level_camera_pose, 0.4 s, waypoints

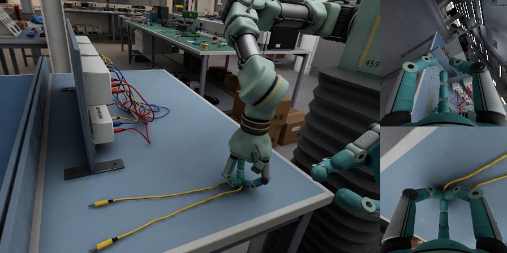R 152 375 451, -1 100 0, -83 0 56, 0, tips 0 -8 133, 6 4 134, -7 5 133. L 189 169 227, -95 10 -30, -10 -99 -3, 27, tips 0 21 147, 19 -11 147, -18 -11 147. Base. Camera 384, 4 46 89, 100 -8 0
R538594363499600500417500556000t500500500i500500500m500500500 L547542307405510470490401497027t500500500i500500500m500500500 B500500500

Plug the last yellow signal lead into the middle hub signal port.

R550594383500600500407500536000t500510493i488492489m512492490 L547542307405510469490401497027
